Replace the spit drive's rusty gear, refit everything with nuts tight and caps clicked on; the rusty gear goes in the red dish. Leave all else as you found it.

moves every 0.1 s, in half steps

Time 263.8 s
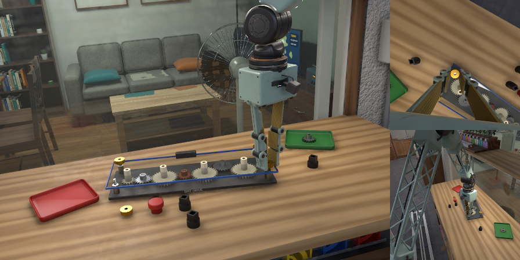C522 R540606463500600500416500447026e595426421

hold
R498500499
hold
hold
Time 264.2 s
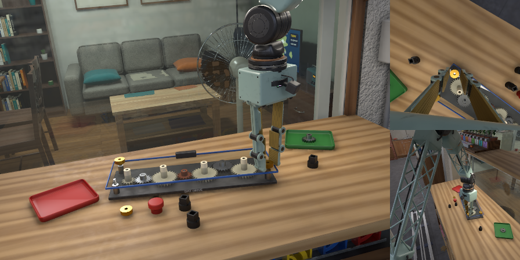C522 R540606463500600500416500446037e595426420

hold
R500500500500504500500
R500500500500530500500
R500500500500564500500
R500500500500582500500
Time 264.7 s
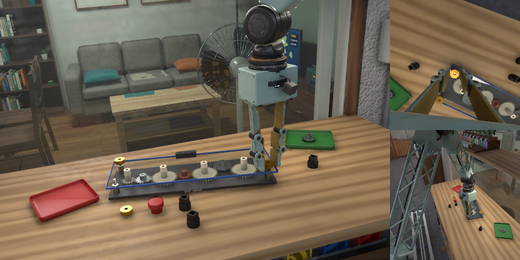C522 R540606463500600500406500467037e595426420

R500500500500584500500
R500500500500584500500
R500500500500584500500
R500500500500582500500
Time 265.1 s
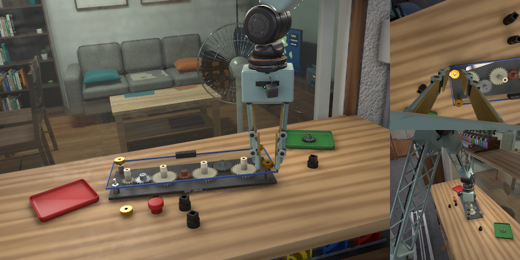C522 R540606463500600500404500528037e595426420

R500500500500584500500
R500500500500584500500
R500500500500584500500
R500500500500582500500
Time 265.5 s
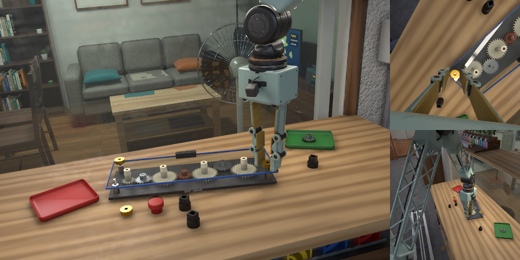C522 R540606463500600500438500579037e595426420

R500500500500584500500
R500500500500584500500
R500500500500582500500
R500500500500582500500
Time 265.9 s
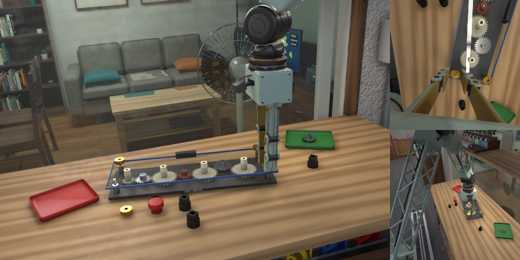C522 R540606463500600500495500600037e595426420

R500500500500584500500
R500500500500584500500
R500500500500584500500
R500500500500584500500
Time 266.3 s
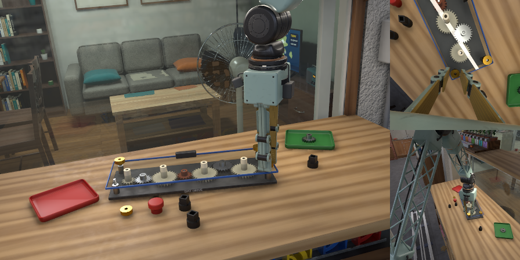C522 R540606463500600500554500584037e595426420

R500500500500584500500
R500500500500582500500
R500500500500582500500
R500500500500584500500
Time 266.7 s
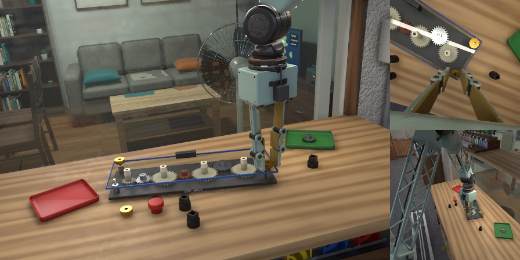C522 R540606463500600500593500537037e595426420

R500500500500584500500
R500500500500584500500
R500500500499584502500
R500500500499582502500
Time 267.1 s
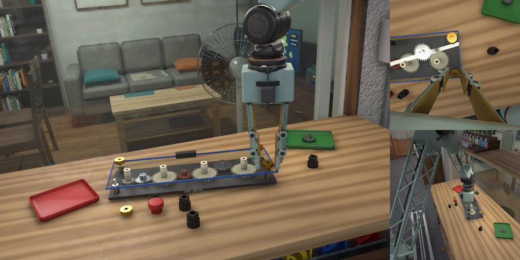C522 R540606463500600500597500476037e595426420

R502500501500582500500
R500500500500584500500
R500500500500584500500
R500500500500584500500
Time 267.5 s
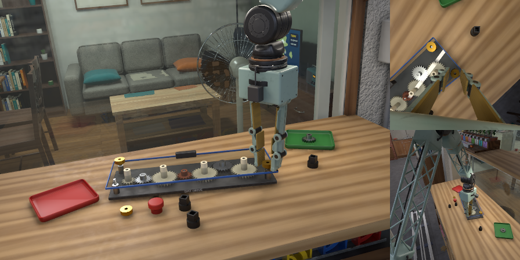C522 R540606463500600500565500424037e595426421

R500500500500582500500
R500500500500564500500
R500500500500532500500
hold
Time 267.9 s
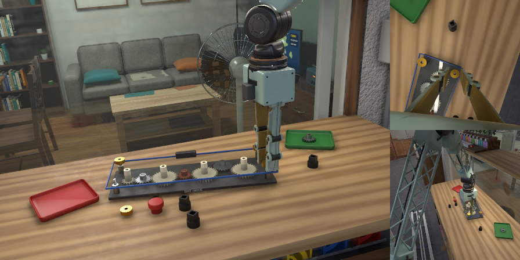C522 R540606463500600500525500403037e595426421

R500500500500500500500
R500500500500500500463
hold
hold
hold
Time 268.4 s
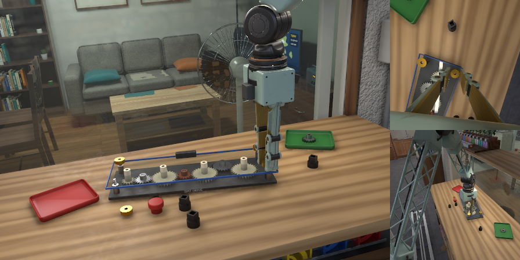C522 R540606463500600500525500403029e595426421

hold
hold
hold
hold
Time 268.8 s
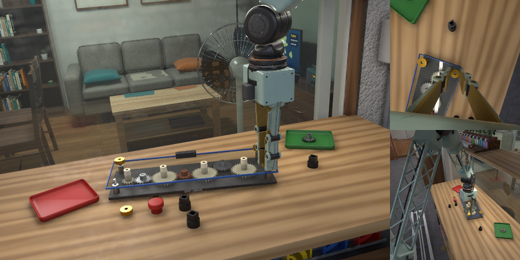C522 R540606463500600500525500403028e595426421

R500500500500464500500
R500500500500430500500
R500500500500416500500
R500500500500416500500
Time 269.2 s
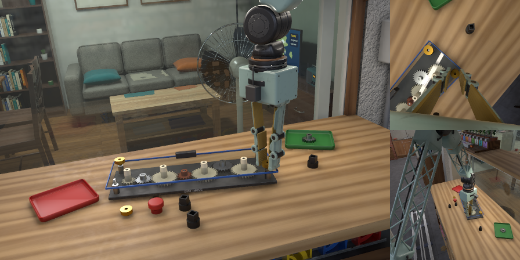C522 R540606463500600500567500426028e595426421

R500500500500418500500
R500500500500418500500
R500500500500416500500
R500500500500416500500
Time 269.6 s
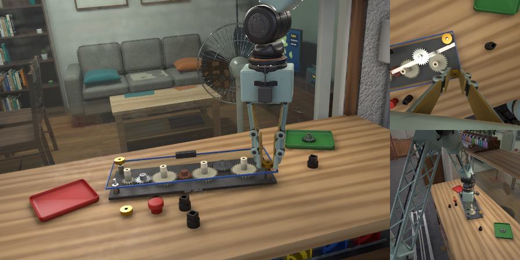C522 R540606463500600500598500478028e595426421

R498500499500416500500
R498500499500416500500
R500500500500416500500
R500500500500416500500
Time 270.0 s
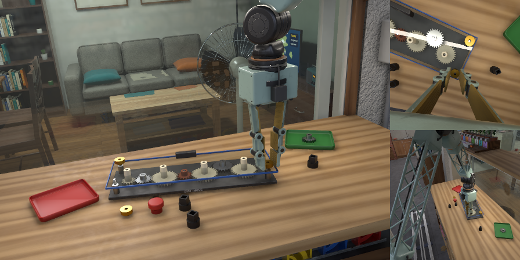C522 R540606463500600500592500539028e595426421

R500500500500416500500
R498500499500416500500
R498500499500416500500
R498500499500416500500
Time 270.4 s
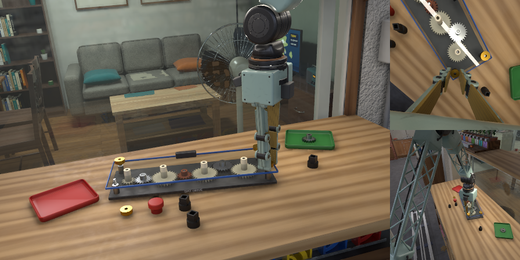C522 R540606463500600500552500585028e595426420

R498500499500416500500
R498500499500416500500
R498500499500418500500
R498500499500418500500
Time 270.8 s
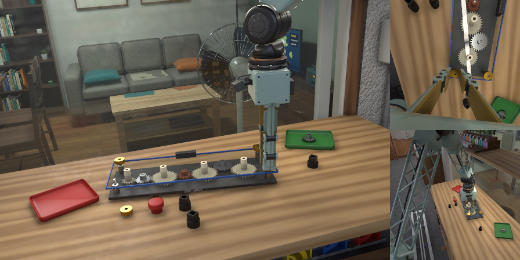C522 R540606463500600500493500600028e595426420

R498500499500416500500
R498500499500416500500
R498500499500416500500
R498500499500416500500
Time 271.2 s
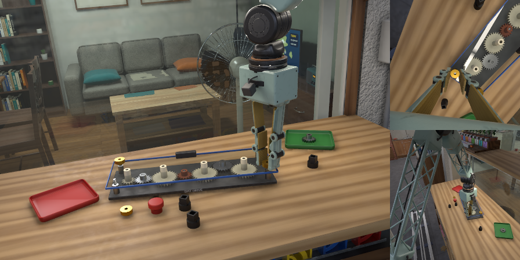C522 R540606463500600500436500577028e595426420

R498500499500416500500
R498500499500416500500
R498500499500416500500
R498500499500416500500
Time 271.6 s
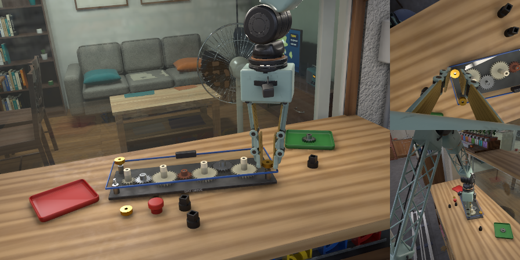C522 R540606463500600500403500526028e595426420

R498500499500418500500
R498500499500418500500
R498500499500416500500
R498500499500416500510
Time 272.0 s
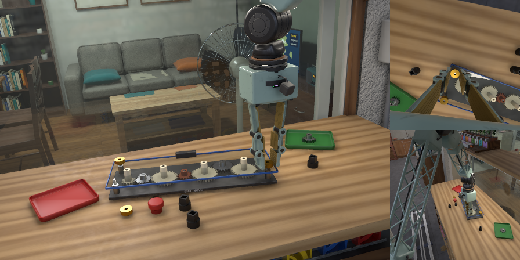C522 R540606463500600500406500465028e595426420

R498500499500438500508
R498500499500472500500
hold
hold
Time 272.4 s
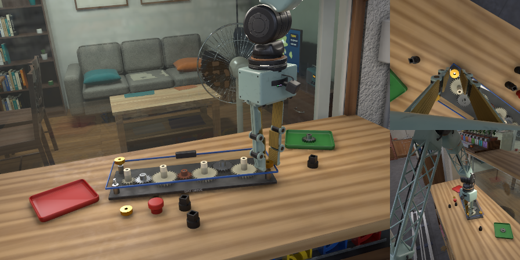C522 R540606463500600500416500446036e595426420

R500500500500522500500
R500500500500554500500
R500500500500578500500
R500500500500584500500
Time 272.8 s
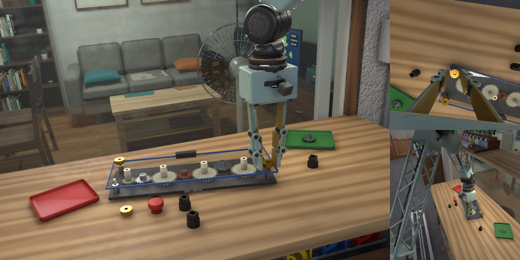C522 R540606463500600500401500485036e595426420

R500500500500584500500
R500500500500584500500
R500500500500584500500
R500500500500584500500
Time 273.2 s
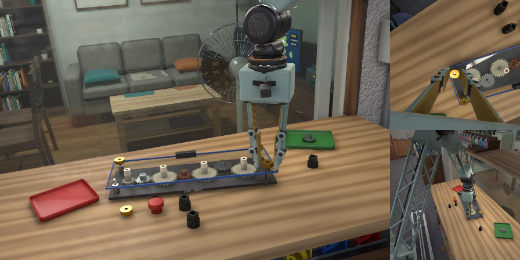C522 R540606463500600500411500545036e595426420

R500500500500584500500
R500500500500584500500
R500500500500582500500
R500500500500582500500
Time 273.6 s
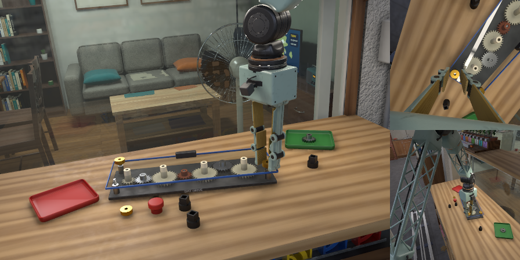C522 R540606463500600500454500589036e595426420

R500500500500582500500
R500500500500584500500
R500500500500584500500
R500500500500584500500
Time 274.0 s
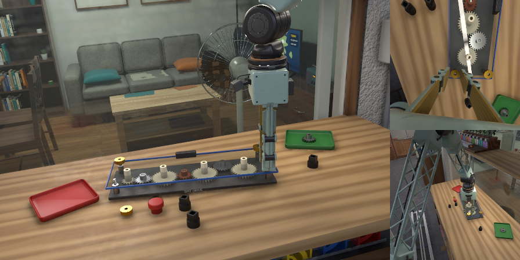C522 R540606463500600500514500599036e595426420

R500500500500584500500
R500500500500584500500
R500500500500582500500
R500500500500582500500
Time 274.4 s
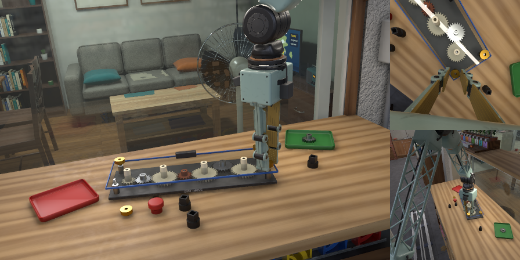C522 R540606463500600500569500573036e595426420

R500500500500584500500
R500500500500584500500
R500500500500584500500
R500500500500584500500
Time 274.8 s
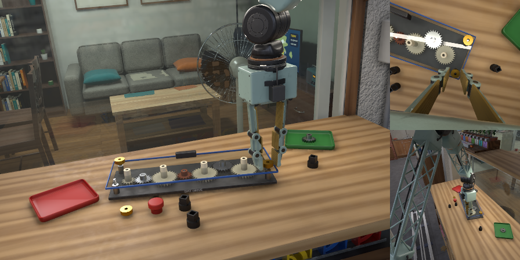C522 R540606463501600500598499519036e595426420

R500500500502584501500
R500500500502582501500
R500500500500582500500
R500500500499584502500
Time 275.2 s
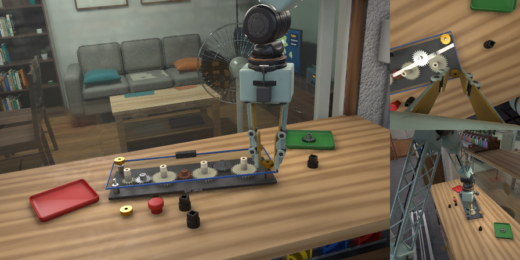C522 R540606463500600500591500459036e595426420

R500500500499584502500
R501500498500580500500
R500500500500552500500
R500500500500520500500
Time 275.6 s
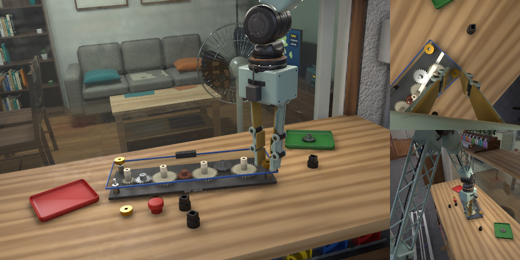C522 R540606463500600500563500422036e595426420

hold
R500500500500500500463
hold
R500500500
